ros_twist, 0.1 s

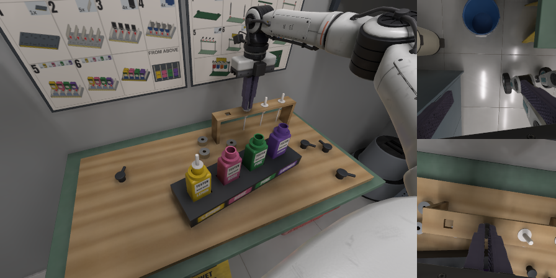R 565 -470 145, 0 0 -100, -18 -98 0, 7. L 250 360 98, 0 0 -100, 0 -100 0, 128. Base. Head -32 42. Camera 141 -44 507, 63 -40 -67, -53 -85 0

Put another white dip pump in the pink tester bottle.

right_twist: {linear: {x: 0.000, y: 0.000, z: 0.110}, angular: {x: 0.00, y: 0.00, z: 0.00}}
right_gripper: {position: 0.000}
left_twist: {linear: {x: 0.000, y: 0.000, z: 0.000}, angular: {x: 0.00, y: 0.00, z: 0.00}}
left_gripper: {position: 0.128}
cmd_vel: {linear: {x: 0.000, y: 0.000}, angular: {z: 0.00}}
head: {pan: 0.00, tilt: 0.00}
